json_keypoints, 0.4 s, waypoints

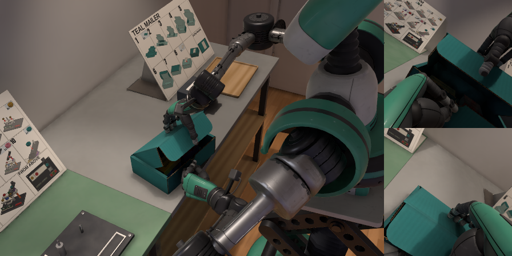R 446 45 884, -8 2 -100, 98 -20 -9, 89, tips 15 -5 125, 21 99 125, 4 99 125, -12 98 121, -27 97 106. L 398 59 789, 49 -84 -24, -87 -46 -16, 0, tips 15 -51 121, 23 -48 125, 5 -39 119, -10 -42 61, -22 -40 55. Base. Camera 12 793 1635, 36 -68 -64, -89 -46 -1
{"right": {"points": [456.4, 42.5, 1003.9, 393.3, 56.1, 889.1, 499.2, 34.0, 879.6], "thumb": [14.9, -4.7, 124.6], "index": [21.1, 98.8, 125.0], "middle": [3.9, 99.0, 125.1], "ring": [-12.2, 98.4, 121.4], "little": [-27.4, 96.5, 106.3]}, "left": {"points": [339.6, 159.4, 818.4, 389.4, 54.1, 787.8, 406.9, 63.3, 791.0], "thumb": [14.6, -51.3, 120.7], "index": [23.2, -47.6, 124.8], "middle": [5.1, -39.3, 118.8], "ring": [-9.6, -41.5, 60.9], "little": [-21.7, -40.1, 54.7]}, "base": [0.0, 0.0, 0.000]}

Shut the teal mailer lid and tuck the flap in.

{"right": {"points": [453.9, 43.2, 1000.2, 397.9, 54.9, 882.6, 500.0, 33.5, 878.1], "thumb": [14.9, 0.3, 124.1], "index": [21.1, 96.9, 125.3], "middle": [3.9, 97.8, 125.4], "ring": [-12.2, 91.9, 121.4], "little": [-27.4, 90.0, 108.8]}, "left": {"points": [340.7, 158.8, 818.8, 390.0, 53.3, 788.1, 407.5, 62.4, 791.4], "thumb": [17.9, -67.3, 112.6], "index": [19.9, -37.9, 120.2], "middle": [5.0, -38.4, 119.3], "ring": [-10.1, -41.5, 58.7], "little": [-21.5, -40.1, 54.6]}, "base": [0.4, -0.3, 0.000]}
